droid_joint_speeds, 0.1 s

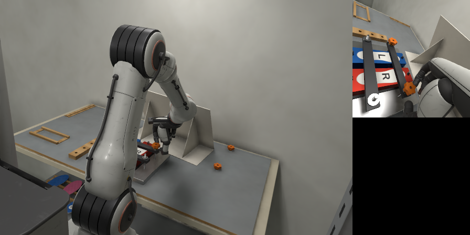R joints -4 12 118 46 37 -97, 591 148 89, 3 2 -100, 67 74 4, 24, tips 24 37 155, 24 102 158, 9 62 105, -14 57 94, -30 56 84. Torso joints 501. Base. Camera -323 -315 683, 84 37 -39, 44 -89 11

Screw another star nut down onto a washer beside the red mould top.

[-0.11, 0.14, -0.19, -0.06, -0.05, 0.19, 0.84, 0.000, 0.000, 0.000, -0.002, -0.011, 0.000, 0.000, 0.000, 0.000, 0.000, 0.000, 0.000, 0.000, 0.000, 0.000, 0.000, 0.000, 0.000, 0.00]
